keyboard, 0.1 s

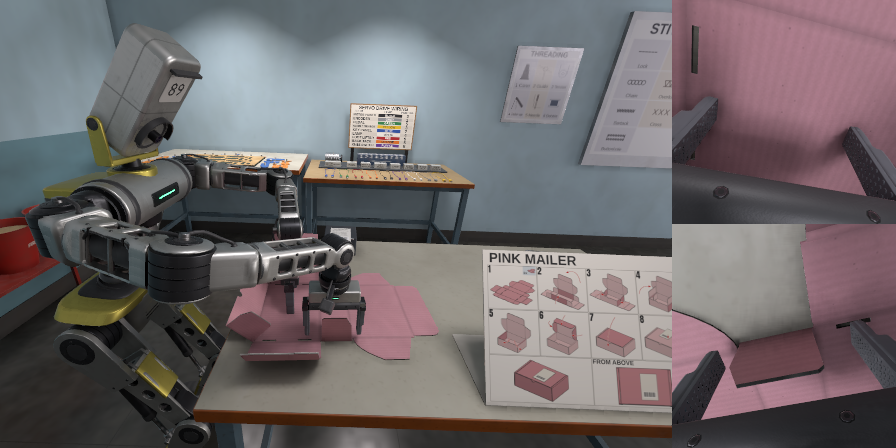R 11 498 556, 1 100 3, -100 1 -5, 110. L -107 527 716, 1 100 0, 6 0 -100, 110. Base. Camera 541, 1 39 92, 100 -4 0

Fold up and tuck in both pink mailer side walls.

R> a4 s1
